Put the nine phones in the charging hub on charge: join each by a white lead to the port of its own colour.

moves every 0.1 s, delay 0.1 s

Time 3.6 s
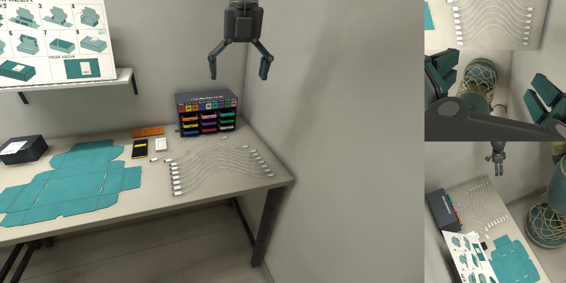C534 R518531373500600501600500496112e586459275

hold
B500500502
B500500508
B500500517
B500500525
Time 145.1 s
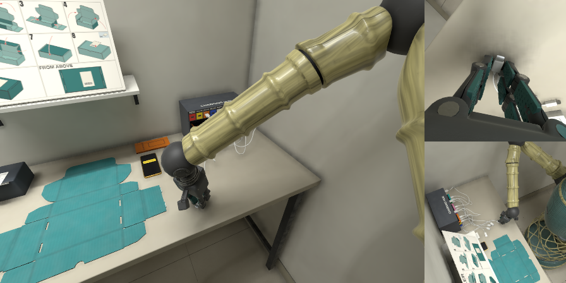C534 R491623353516595528413500550022e577496331

hold
R500500500
Re503504502
hold
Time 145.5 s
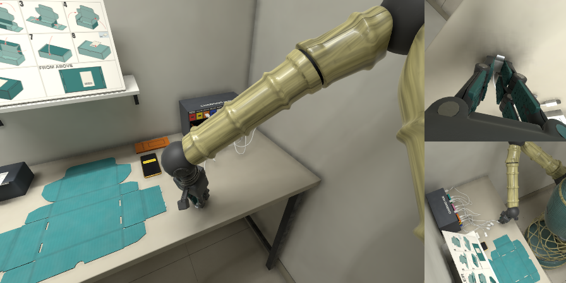C534 R491623353516595528413500550015e578497331

hold
hold
hold
hold
R503500498500497500500
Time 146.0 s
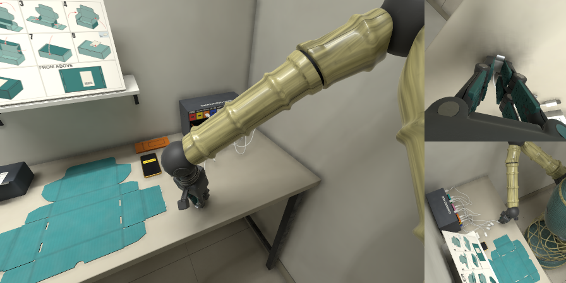C534 R491623353516595528413500550015e578497331

R506499496500494500500
R509499494500492500500
R509499494500491500500
R508500494500492500500
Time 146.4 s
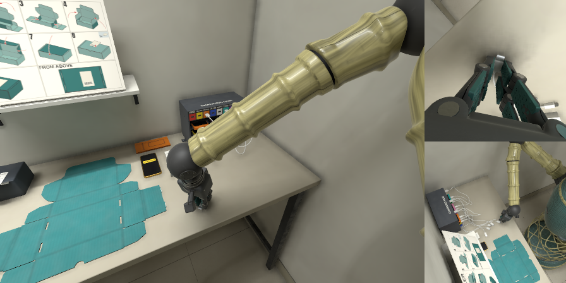C534 R494623351513595530408500540015e583496329

R506501495500494500510
R503501497499497500508
R501500499499499500500
hold
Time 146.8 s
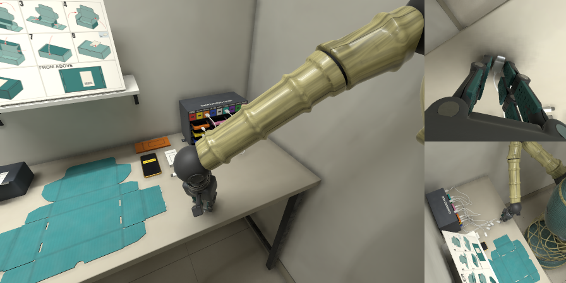C534 R496623349511595530406500534023e586496328

R500500501
R501501504496500502500
R502502506492500503500
R503503507490500504500e522519508
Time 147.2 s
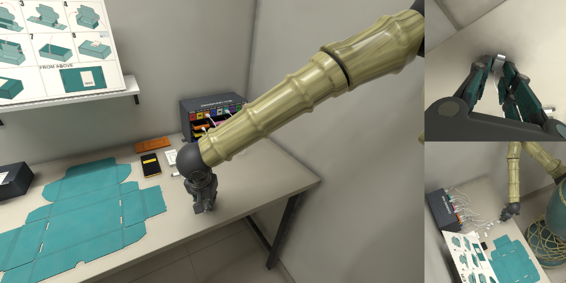C534 R497624351508597522406500534023e590499329

R501502506491500504500e521519508
R501501503494500502500
R500500501
hold
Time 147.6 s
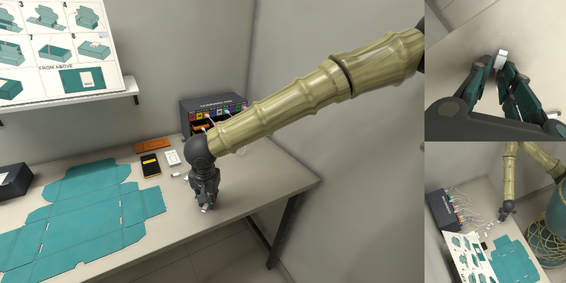C534 R497624353505599515406500534023e596505332

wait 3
R500500500
hold
R500500501
R500500501500500500477
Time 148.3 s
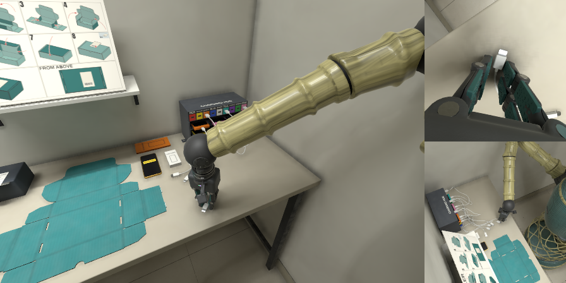C534 R497625353506599515406500534023e596505332

hold
hold
hold
hold
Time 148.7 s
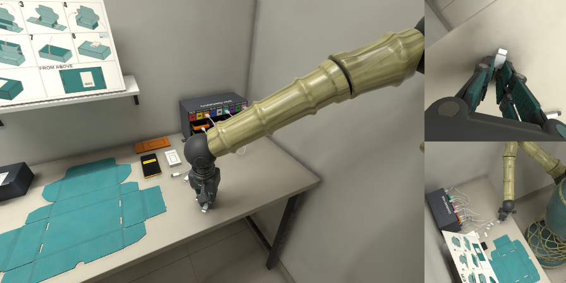C534 R497625353506599515406500534015e596505332

hold
R503492506
R506484512500501500500
R513480514500508500500
R520479516501517500500e516492486
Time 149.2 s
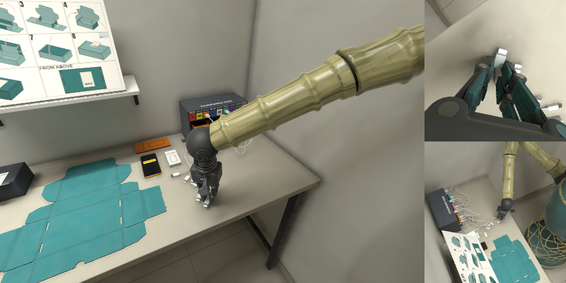C534 R500619357506599515408500539015e599503329

R525476518500526500500e517490484
R528475519500532499500e512487483
R522473523500535499500e504486485
R514473525500537499500e495486490
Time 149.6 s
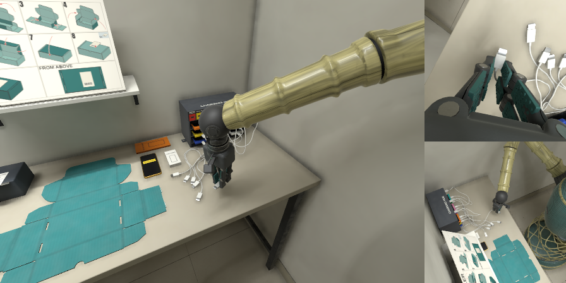C534 R511608366512599511435499576015e605498322

R506474526500537499500e486485494
R501475527500537499500e481486497
R498475527500538499500e479488499
R496477527501537500500e478489500
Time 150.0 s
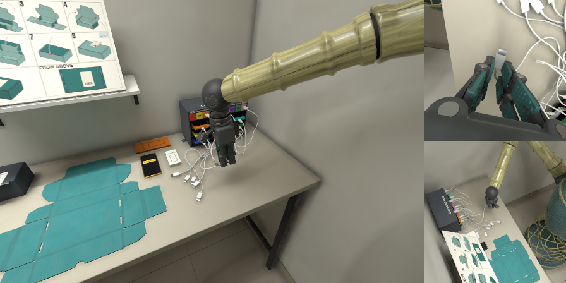C534 R513596378516599502487500599015e598492320

R495478527501537500500e477490501
R493479529500537500500e475493503
R491483531500537499500e472496506
R488487533500537499500e470499509
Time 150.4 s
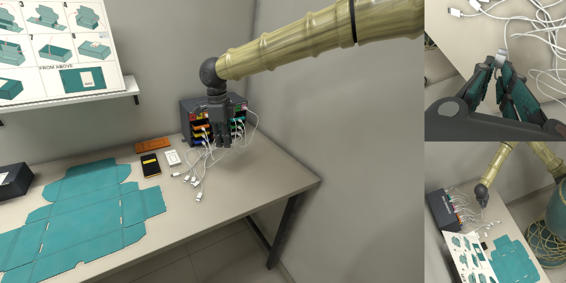C534 R510587391515599492544501590015e587489322

R484489535501536500500e468502512
R482491537501536500500e466506513
R483495536501532500500e468509514
R483497534501525500500e471512515
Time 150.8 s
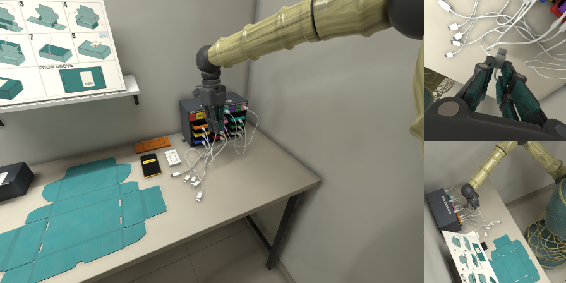C534 R503583407509599486584500555015e573492327

R485499531501516500500e475513516
R486502528501508500500e478515515
R488504526e481516515
R489505523
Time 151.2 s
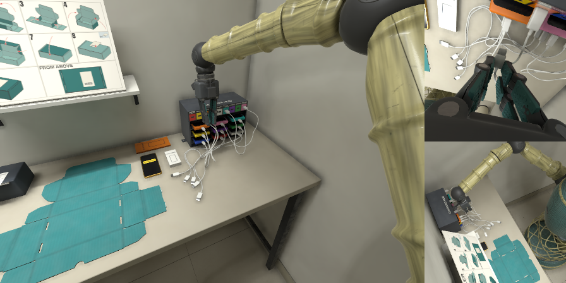C534 R497584420507599485591500541015e562499335

R491504520
R493503516
R496501509
R498501502
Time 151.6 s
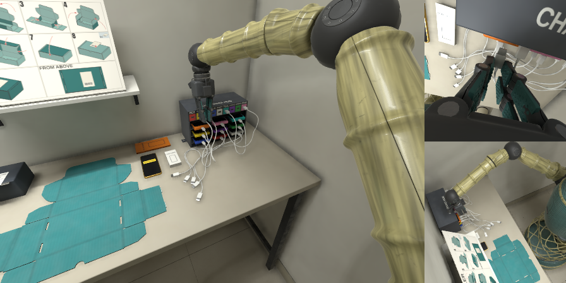C534 R494585427507599485591500541015e557504338

hold
hold
R497500502
R495500504499500499500
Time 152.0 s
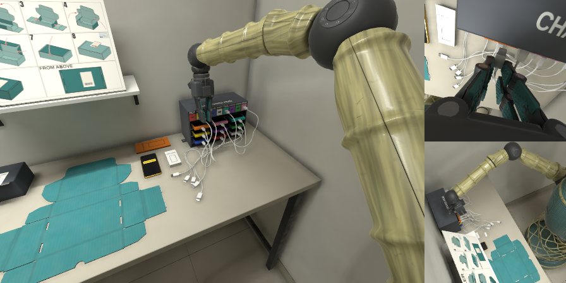C534 R493585427506599486591500541015e556504339

R495500504
R497499504
R499499502
R499500501
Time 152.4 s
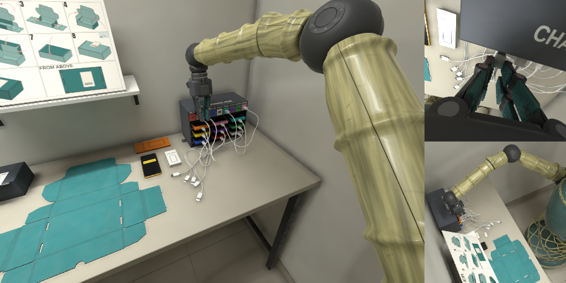C534 R492585429507599485591500541015e554506340

hold
hold
hold
hold
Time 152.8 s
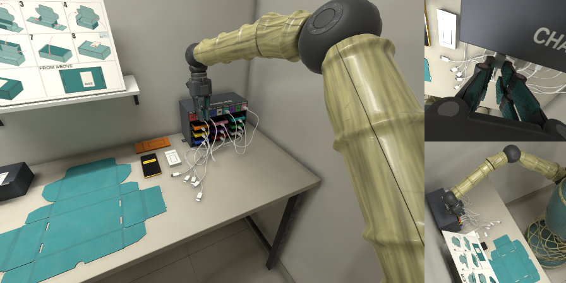C534 R492585429507599485591500541015e553506340

hold
R499500501
R498500503
R497500504
R497500505
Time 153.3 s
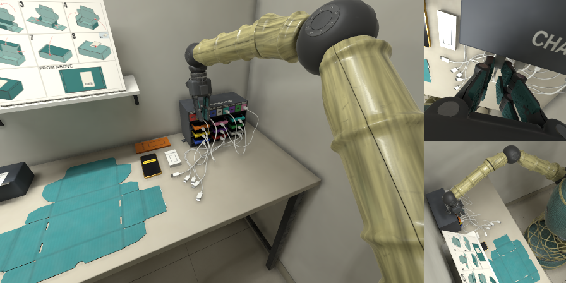C534 R491585430508598484591500541015e552507341

R497500506
R496500507501500501500
R496500509503500502500
R495500510
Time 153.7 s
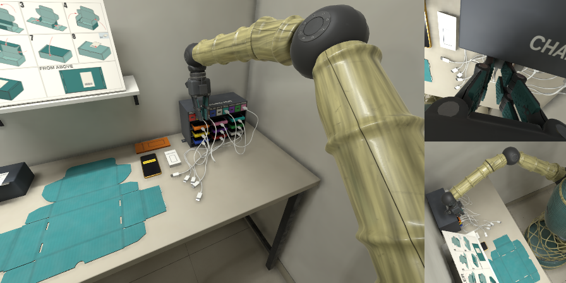C534 R490585431507598484591500541015e551509342

hold
R496500508
R497500506503500501500
hold
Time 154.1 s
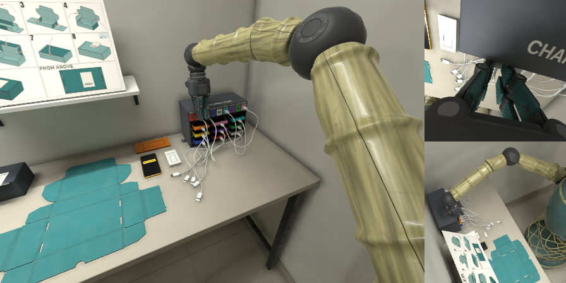C534 R490585432507599484591500541015e550509342

hold
R498500504
R498500502
R499500501
R499500499
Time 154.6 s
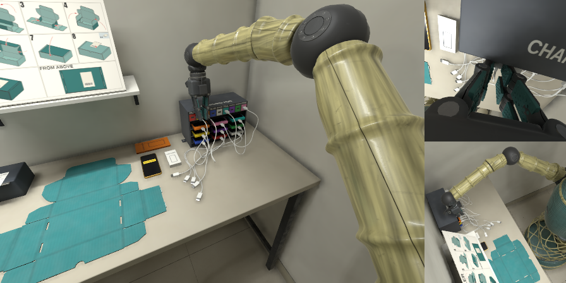C534 R490586432507599486591500541015e551508341

hold
R500499499
hold
hold
R500499499500500500510
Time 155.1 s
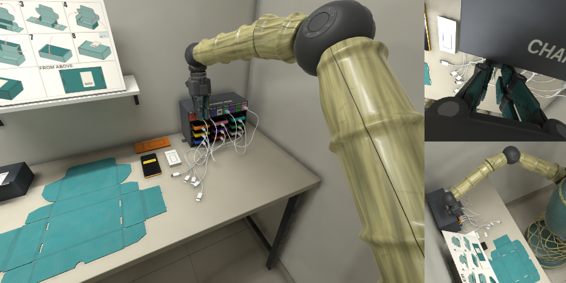C534 R490586431506599486591500541015e552507340

R500499499500500500507
hold
hold
R501496499
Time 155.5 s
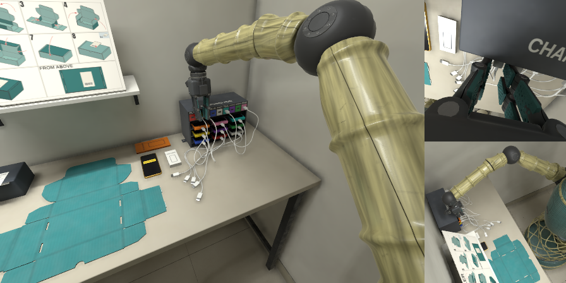C534 R490585431506599487591500541022e552507341

R501489495
R505485485e513486491
R511486473e524478484
R513490464500497501500
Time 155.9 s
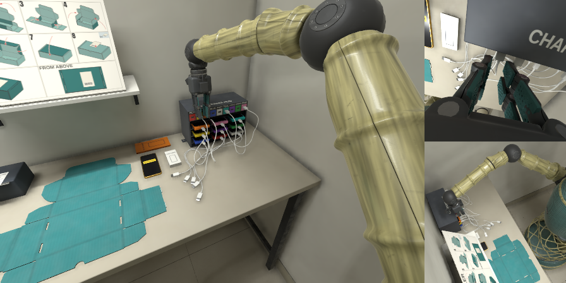C534 R492581427507599487591499541022e558501336

R509497458500493500500
R504505458499484500500
R500509460499473500500e521489489
R499511465499466500510e520495493
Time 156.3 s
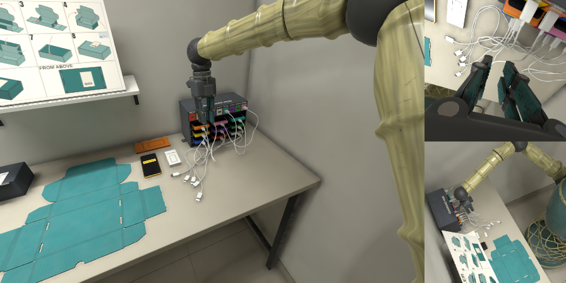C534 R496581409508599488582500557022e568492328

R498511468499464500500e517497495
R498510470499464499500e517499496
R498510471499463499500
R497510473499463500500
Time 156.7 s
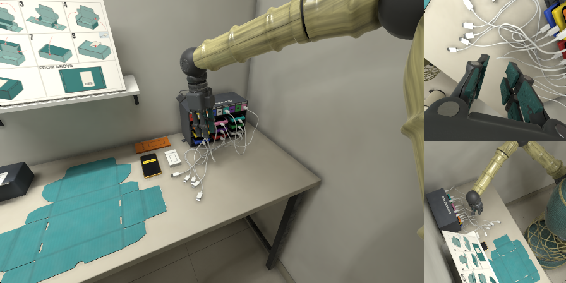C534 R495586395515599494540499592032e576490326

R497509474499464500500e518503499
R498509474500464500500e519504500
R498510474500464500500e518504499
R497510474499464500500e517506500
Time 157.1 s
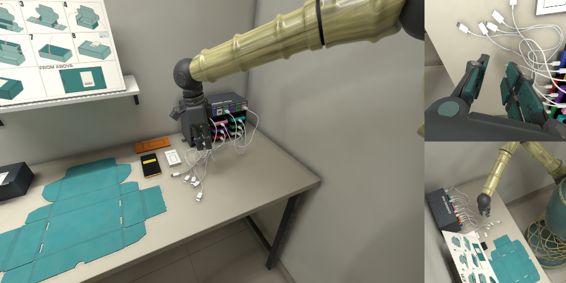C534 R494590383516599503484499599032e583492325

R497511475499464500500e518508501
R498514475500464500500e518509502
R498517475500464500500e518511504
R498522477499465500500e516515507
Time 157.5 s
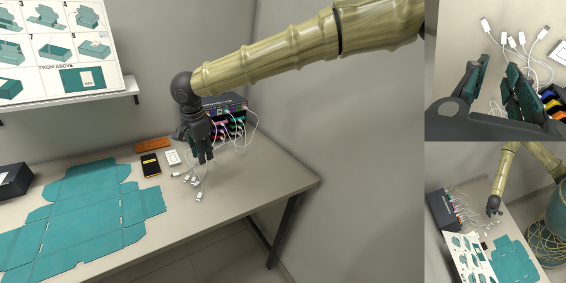C534 R492597371512599512429500570032e591496326

R498528482499465500500e514519510
R499533488500469500500e511521513
R499533495500478500500e506520513
R499530498500487500500e502517512
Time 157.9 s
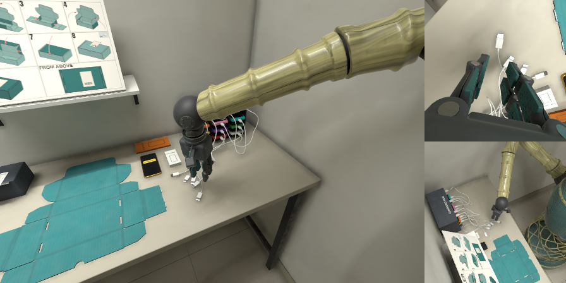C534 R492610365506599516405500532032e595504331

R499525500
R500516500
R500507500
hold
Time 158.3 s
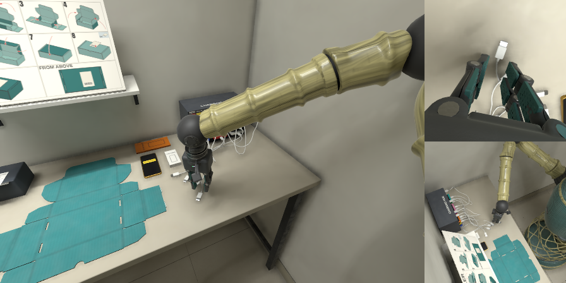C534 R492618365505598517404500528032e594507334

hold
R499507498500500500494
R498513497
R498515498
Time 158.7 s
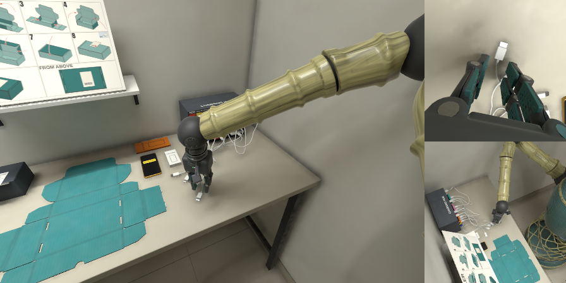C534 R491621365505599516404500528026e593508335

R499512499
R500506499
hold
R500500500
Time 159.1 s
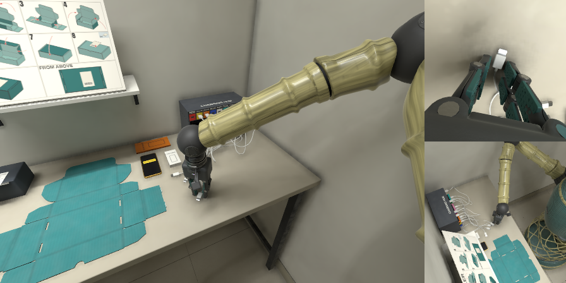C534 R491624364505598517404500528026e592509336

R500500500500500501474
Re503504501
hold
hold
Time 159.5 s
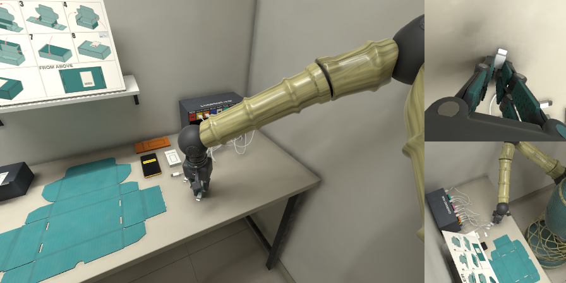C534 R491624364504599516404499528015e592510336

R499500500
hold
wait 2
R505493502
R512485505500501500500
